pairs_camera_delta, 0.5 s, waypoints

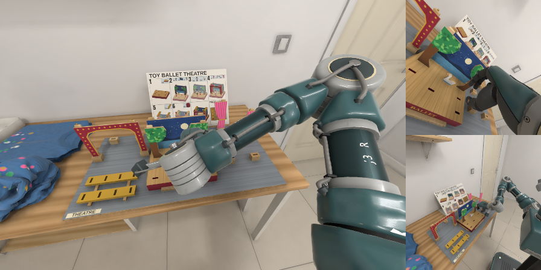R -26 52 478, 16 44 88, -12 -88 46, 26, tips 15 26 125, 24 67 125, 6 67 125, -10 40 66, -21 40 59. Base. Head -17 40. Camera 500, 0 -77 -64

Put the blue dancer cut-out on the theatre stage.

position x=+71 y=-37 z=+17 rotation rx=-13.3 ry=-24.1 rz=+18.8 grip=-1 thumb thumb_x=+0 thumb_y=+0 thumb_z=-1 index index_x=+0 index_y=+0 index_z=+0 middle middle_x=+0 middle_y=+0 middle_z=+0 ring ring_x=+0 ring_y=+0 ring_z=+0 little little_x=+0 little_y=+0 little_z=+0 | base forward=+0 left=+0 turn_left=+0.0 | head pan=+0.1 tilt=+0.0
